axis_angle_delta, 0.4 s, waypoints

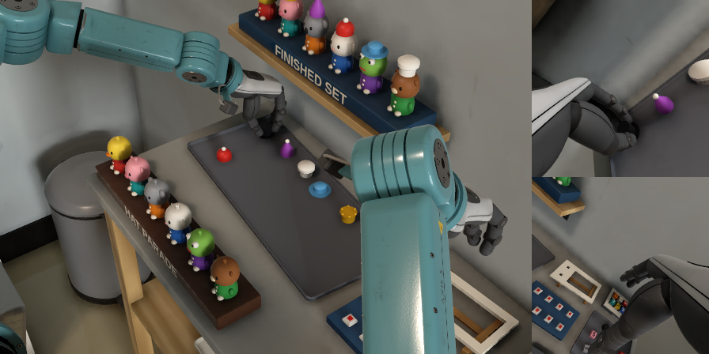R 570 -274 250, 0 0 -100, 100 0 0, 96, tips 15 -12 123, 21 106 124, 4 106 125. L 720 271 27, 10 0 -99, -99 0 -10, 14, tips 15 -31 125, 24 -59 126, 6 -61 125. Base. Camera 120 -591 832, 43 61 -66, 82 -57 0

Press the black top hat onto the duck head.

right position: -0.1 0.0 0.0
left position: -12.7 1.7 6.8; rotation: -0.01 0.00 -1.00 7.8; gripper: 0.0; thumb: 0.2 -1.7 -0.5; index: -0.2 1.0 -0.3; middle: 0.0 0.6 -0.3
